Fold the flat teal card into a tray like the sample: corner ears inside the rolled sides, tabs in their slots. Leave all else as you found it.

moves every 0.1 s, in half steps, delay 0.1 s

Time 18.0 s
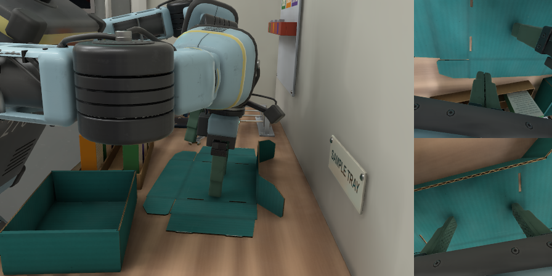C516 R511568425486599502489500401095e486515355 L491558454475596489473482405000e493494534

R509512498502500517500 L446556482519518512500e521518433
R504520499 L471554486512510508500e514516453
R500526500 L490540495e508520485
R500534500 L500522500e503512497
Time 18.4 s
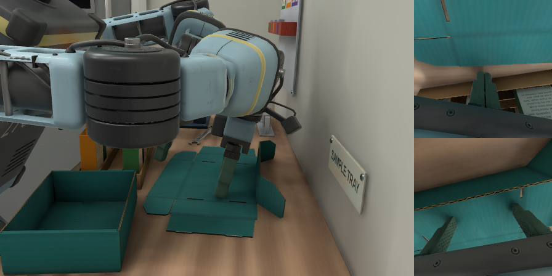C516 R512569425476597503489500401095e486517357 L481569451467594504464492407000e496498524

R500542500 Le501506501
R500542500500500503500
hold
hold
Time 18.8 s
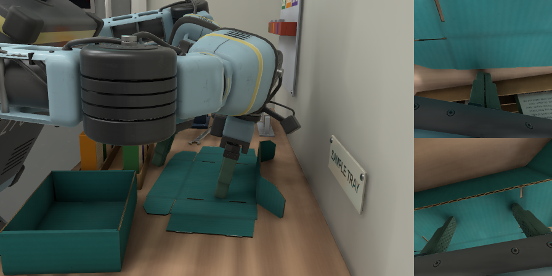C516 R512569425476597503489500401095e486516357 L481569451468595504464492407000e496498524

L513508502497504497500
R500544500 L521504503496506493500
L523496501496504490500
L516484499498502491500
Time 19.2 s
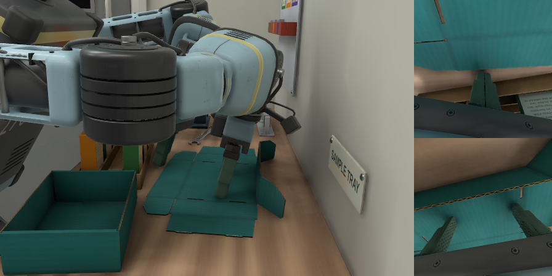C516 R512569425476597503489500401095e486516357 L482569451471596504461492408000e496497524

L516472499498500491500
L520466498498500491500
L527466497
L527470497e494480500
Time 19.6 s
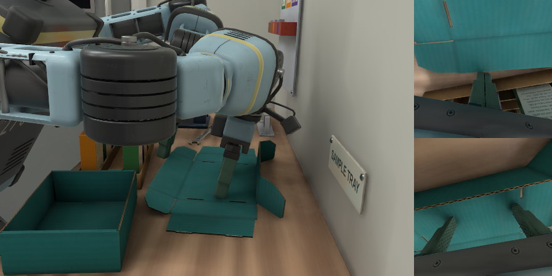C516 R512569425476597503489500401095e486516357 L484563451477597503460493409000e495493525

L503488500500494503500e496486504
L477510504500488506500
L476536506498482507500
L490550504497478508500
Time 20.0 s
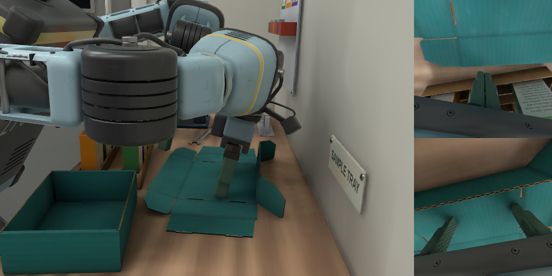C516 R512569425476597503489500401095e486516357 L482562451474597501466492406000e494494527

L508534503494480500500
L522508504492484488500
L527486506490484482500
L527476506487484482500
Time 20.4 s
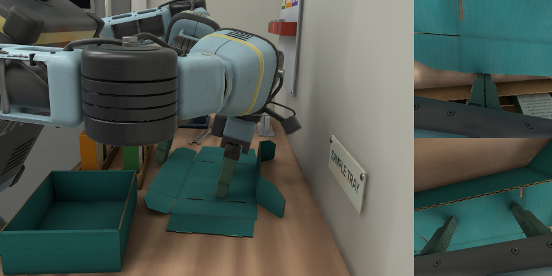C516 R512569425476597503489500401095e486516358 L483567452478597493479488403000e493495532

L539468508484484482500e478472544
L551466508478484482500
L559474509477488480500
L565484506477494480500
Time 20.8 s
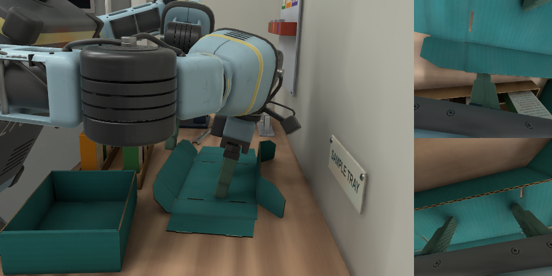C516 R512569425476597503489500401095e486517357 L490560453492597477488476404000e488491543

L564498499481496482500
L561512496487498482500
L551530494494498487500
L540542496e509518492
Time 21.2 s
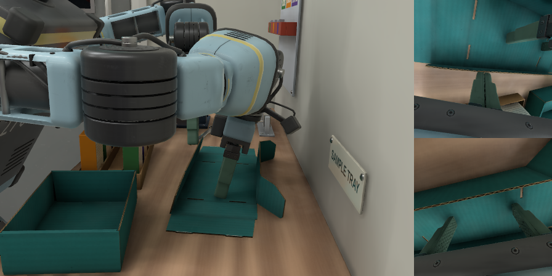C516 R512569425476597503489500401095e486517357 L502560453506593465487466407000e488495547

L527546497e509514489
L520548498500500503500
L517554498
L514558498
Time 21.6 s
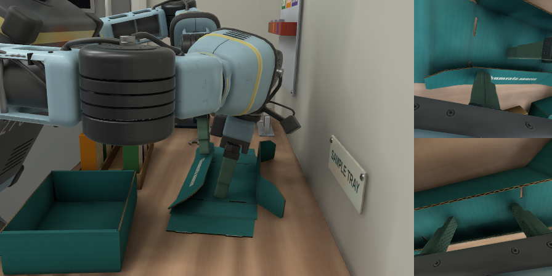C516 R512569425477597503489500401095e486517357 L505564453508593463486465408000e488497547

L511558498504500504500
hold
hold
hold
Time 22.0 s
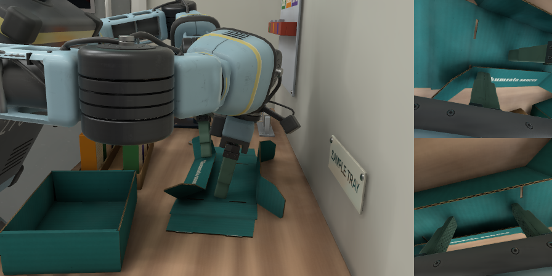C516 R512569425477597503489500401095e486517357 L506566453509592463486464408000e488498547

hold
L504538499
hold
hold
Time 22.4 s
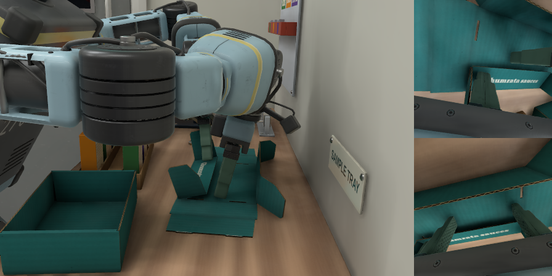C516 R512569425477597503489500401095e486517357 L507567452509593463486465407000e489498546

hold
hold
hold
hold
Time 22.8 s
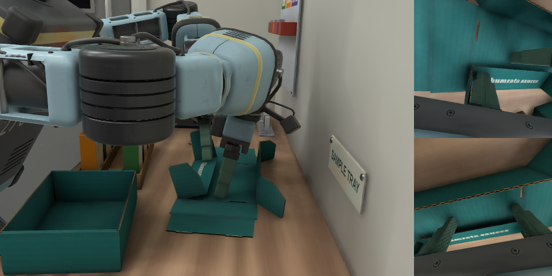C516 R512569425477597503489500401095e486517357 L507567452509593464486465407000e489498546

hold
hold
L504496502498502513500
L503454506495504518500
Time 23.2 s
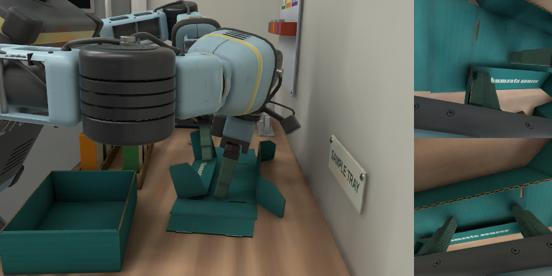C516 R512569425477597503489500401095e486517358 L506567452508593464486465407000e488498547

L498424513492504521500
L485418519492504521500e479480530
L456450532496506525500e477490534
L431486546501508528500e475506541
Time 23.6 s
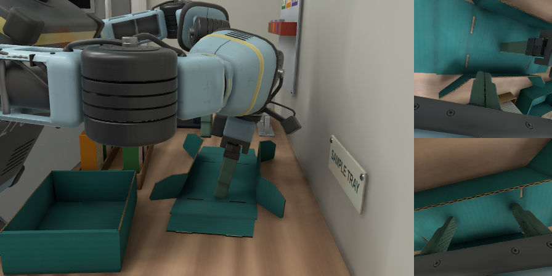C516 R512569425476597503489500401095e487517357 L503551456493591458490458410000e484496554

L419512554504508531500e475520544
L424524550504506529500e475524544
L452554533502504520500e487532525
L489578515501502507500e499536511
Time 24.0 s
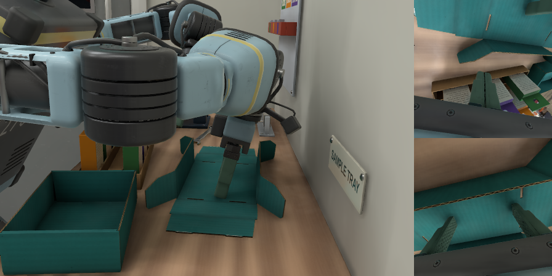C516 R512569425476597503489500401095e486517357 L486554466473588461494458409000e479501562

L542564511498498489500e500524506
L584532513497494473500
L596512499498492467500
L588506478497492470500
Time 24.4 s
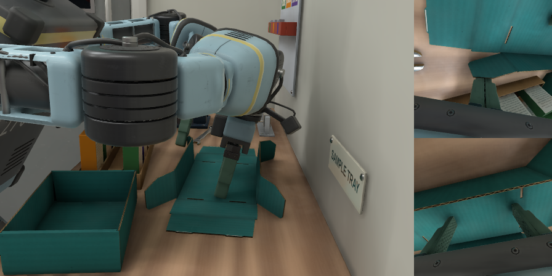C516 R512569425476597503489500401095e486517357 L497565469484590459491458410000e479504563

L564504451498496483500
L533502435e537490445
L491500427500500503500e536484438
L467500430500500506500
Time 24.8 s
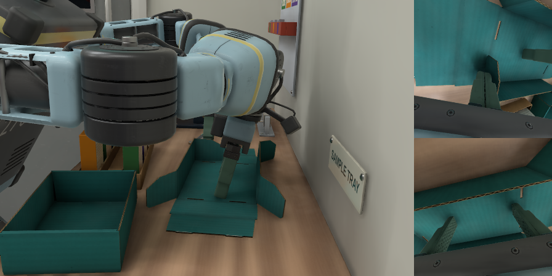C516 R512569425476597503489500401095e487517357 L506565458494591458489458410000e487502552

L507500454499500501500
L565498479499500496500
L575492494
L558480499
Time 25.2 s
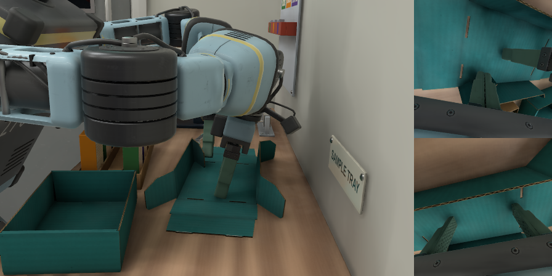C516 R512569425476597503489500401095e486517357 L511564449495591458489457410000e490503545

L535452506e496472498
L523432511500498497500e490460507
L544448517499496490500
L574478520498496486500
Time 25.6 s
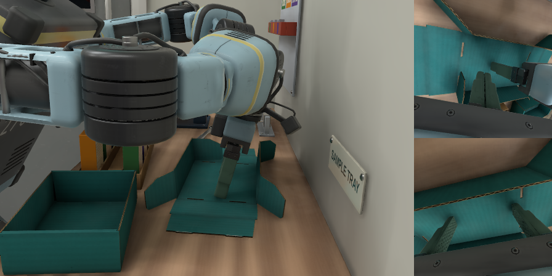C516 R512569425476597503489500401095e486516358 L518552451497591458488458410000e489498545

L592494522497496481500
L594506521498496480500
L592516519498494480500e503512497
L583528517497496481500e506516495
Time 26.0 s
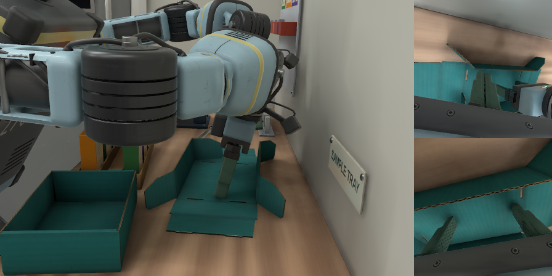C516 R512569425476597503489500401095e487517357 L537551455511589456485458411000e490500545

L553554511498498489500e506522497
L518574508e504532502
L474562528502502511500e493524522
L441532551504504526500
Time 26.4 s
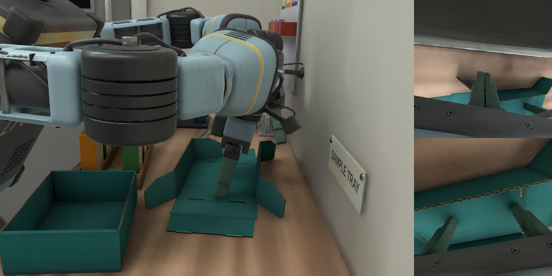C516 R512569425476597503489500401095e486517358 L544563458517588456484458411000e490505546

L422512535504506531500
L421508501503508530500
L437506468503504519500
L461504444
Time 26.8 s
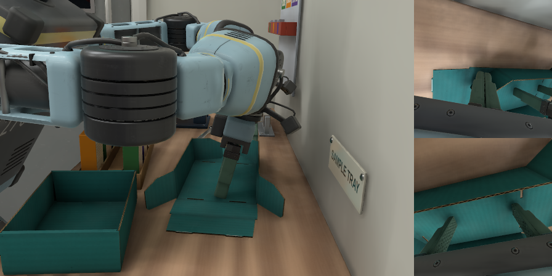C516 R512569425476597503489500401095e486517357 L527565463497590457488457410000e488506550

L495502429
L521500427499500499500e527496438
L521502454e516494458
L511502485
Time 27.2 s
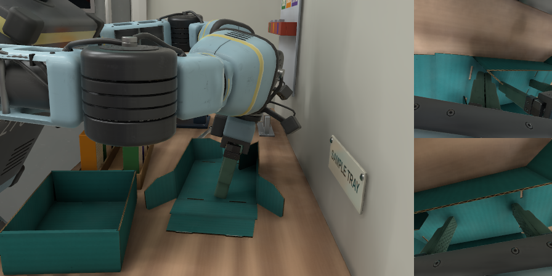C516 R513569425476597503489500401095e487516358 L526565448497591458489458410000e493505539

L507502499
L506504500
hold
hold
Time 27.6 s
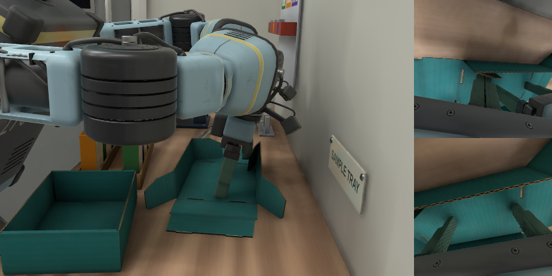C516 R512569425476597503489500401095e486516358 L526565448497591458489458410000e493505539

L499504501
L470504503500500503500
L443500505
L440490508500502503500
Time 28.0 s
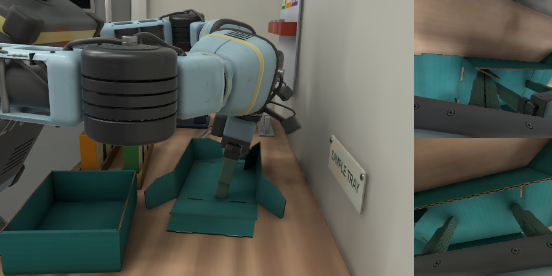C516 R513569425476597503489500401095e486516358 L521565448496590458489457410000e492504542

L456478510501502501500
L482452516e485464519
L503432527506500500500
L515452556517500501500
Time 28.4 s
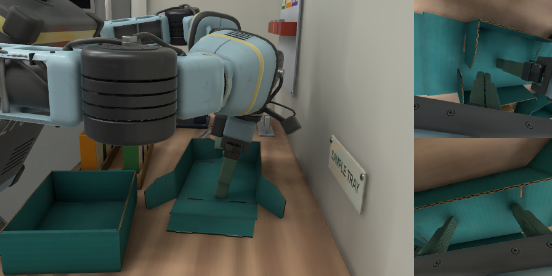C516 R513569425476597503489500401095e487517357 L513556451496591459488458410000e488497547

L522486585528500499500
L525510596533500498500
L523522598531500496500e482486525
L520534597530500497500e483492523
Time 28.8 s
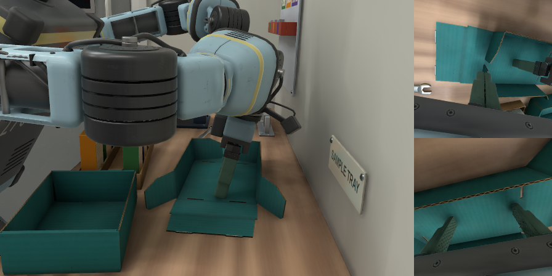C516 R513569425476597503489500401095e486517357 L516553469498597478488477403000e484493552

L516546590527500497500e486504523
L512560573526500499500e494508514
L507568553523498498500
L506560527514500498500
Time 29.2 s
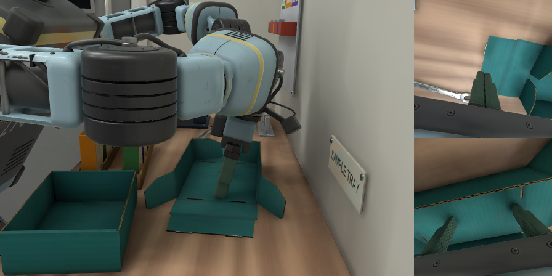C516 R513569425476597503489500401095e486517357 L518564487500600497488497401000e483495555

L504544507
L504524499
hold
hold
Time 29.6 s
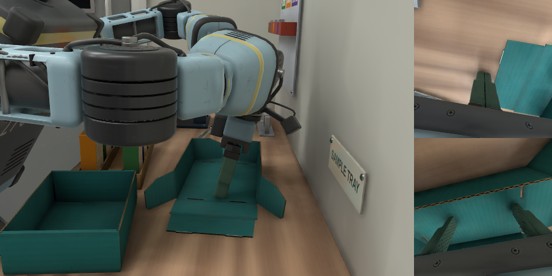C516 R513569425476597503489500401095e487517358 L518570490501600501488502401000e483497555

L504506486
L503502473500498500500
L501492475
L502482487
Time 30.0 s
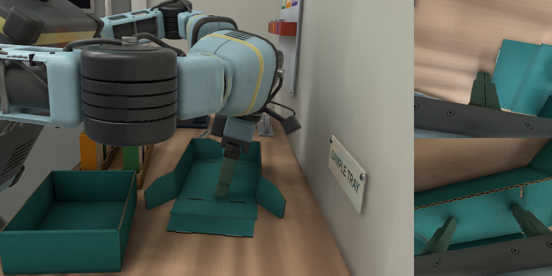C516 R513569425476597503489500401095e487517357 L518570487501600502488502401000e485496553

L502468485
L501460477
L499460463491500502500
L499468457486502502500e500486492
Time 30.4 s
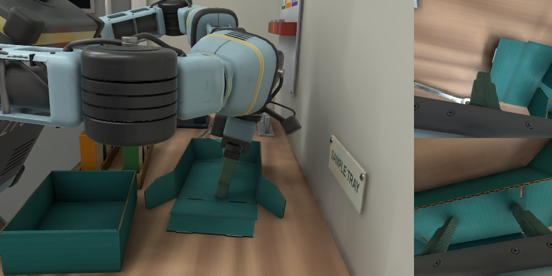C516 R513569425476597503489500401095e486517357 L518562484501600502489502401000e485493551

L503490495481502503500
L508514536477500504500
L509542543473500506500
L509562522471500504500
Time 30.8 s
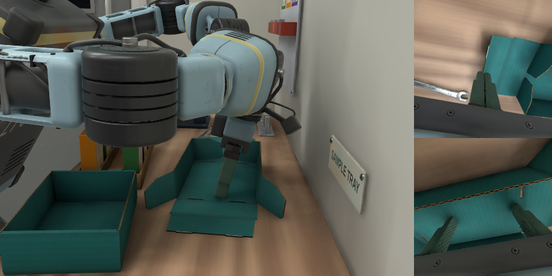C516 R513569425476597503489500401095e486517357 L518561486499599487489487401000e480498561

L516546497470500500500
L521512478469500496500
L519488470468498488500e482512522
L512478465468496483515
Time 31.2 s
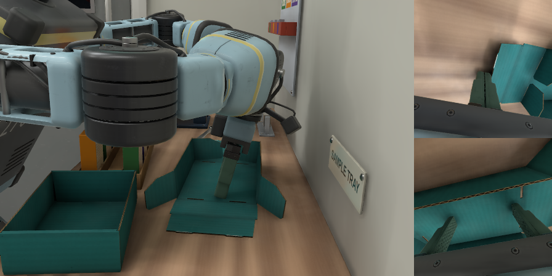C516 R513569425476597503489500401095e486517357 L520568485500594465488466407000e476505567

L508472455474496477500
L507468451479494473529
L509462444483494469500
L509462435488492468507
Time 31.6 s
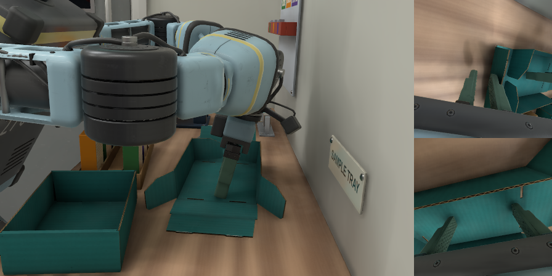C516 R513569425476597503489500401095e486516357 L521561475519584449484451414031e473505570

L507470427492492467500
L507480424493490466500e535486458
L508494431498490467500
L510506448502490472500
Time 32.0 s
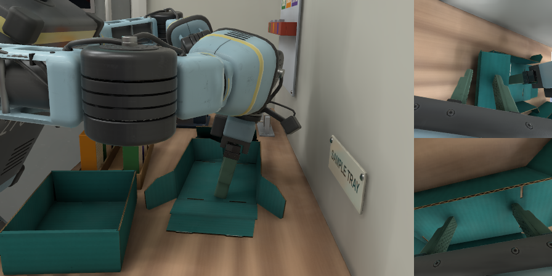C516 R513569425476597503489500401095e487517358 L521554459543573446476452416036e480503561

L509522471510490481500
L506534492518490490500
L504536502526490496500
L504534507533490498489
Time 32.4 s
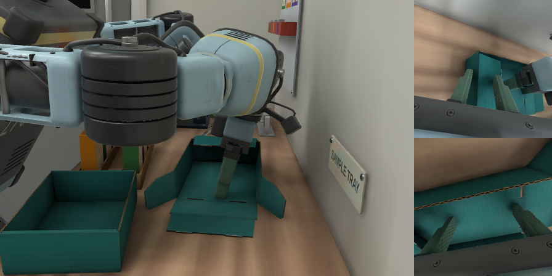C516 R513569425476597503489500401095e486517357 L521559454556571457477463410036e487504552

L505528509534488499500
L507522510533488498475
L507516510533488498500e520472436
L505512509531488499500
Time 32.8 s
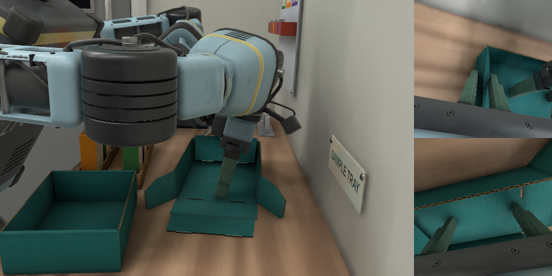C516 R513569425476597503489500401095e486517358 L521563455560577480484487402014e492499539

L505512506521492500500
L505512506
hold
L505510506501500501497
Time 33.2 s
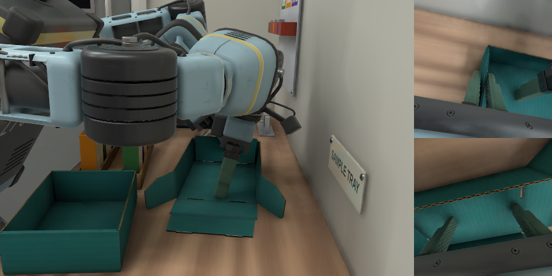C516 R513569425476597503489500401095e487517358 L521563456562578492488499401010e493497534

hold
L505510503
hold
hold
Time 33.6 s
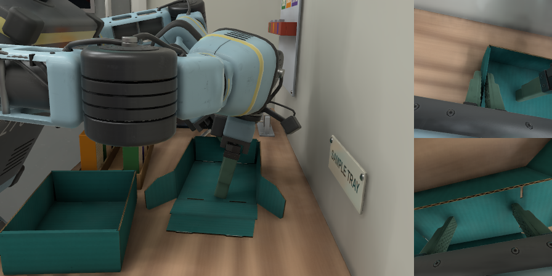C516 R513569425476597503489500401095e487517358 L521563456562578492488500401008e493497534

L505508503500500503496
hold
hold
L506508500500500503503
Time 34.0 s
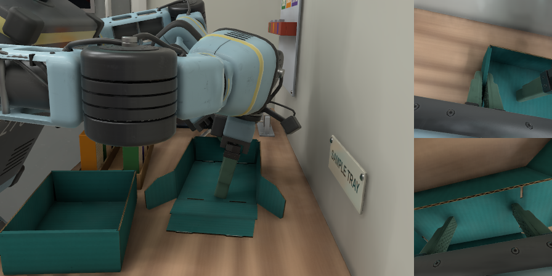C516 R513569425476597503489500401095e486517358 L521563456562578492488500401006e493497534

hold
hold
L504506502501500501497
R499526499500500497468 L504504502
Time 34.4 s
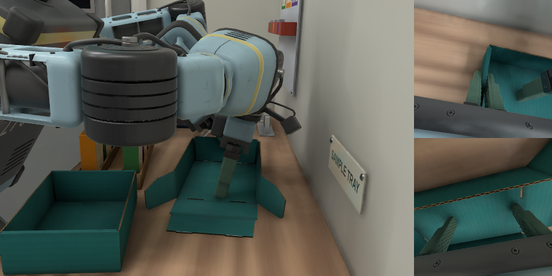C516 R513569425476597503489500401095e486517358 L521564456562578492488500401008e493497534

R500490497499500490500 L506502500
R508456509501500486460 L506500500
R525432531505502488462
R535436551509502495460 L499500501499500501507
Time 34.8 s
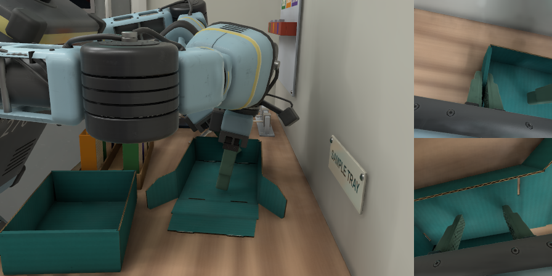C516 R514563426484599503489501401051e487512358 L522564456562578493488500401006e493497534

R545448562511500501468
R544458570511500503471
R537470577512500505500e513486577
R527488581512500505500e509494576
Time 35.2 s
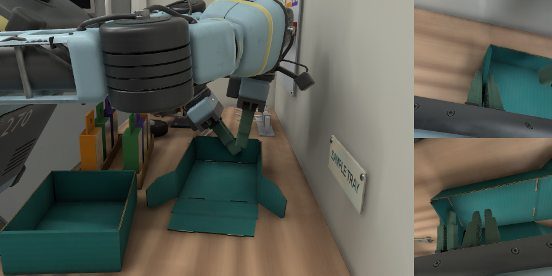C516 R523552440483598511488509401000e490508374 L522564457561579493488500401006e493497534

R517512579511502506500e506510573
R509530561508500506500
R503532530
R500528506
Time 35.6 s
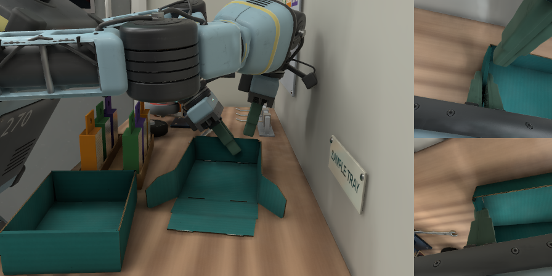C516 R527555455478596518488515402000e491511386 L522564457561579493488500401006e493497534

R500528497 L500504497
R500538497
R502548496
R500554497
